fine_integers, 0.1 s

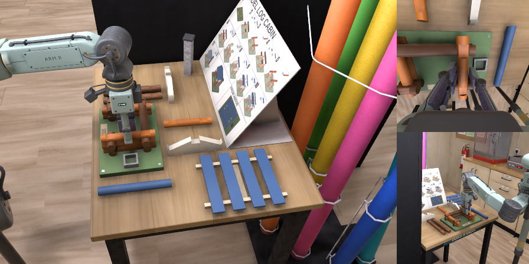R 462 304 72, 2 -12 -99, 10 -99 12, 27. Base. Camera 569 -360 773, 8 68 -73, 100 -8 3
46156,30417,7235,30156,1491,222,2730,0,0,0

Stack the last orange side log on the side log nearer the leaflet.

46367,30715,8683,30154,1487,220,2727,-4,10,0
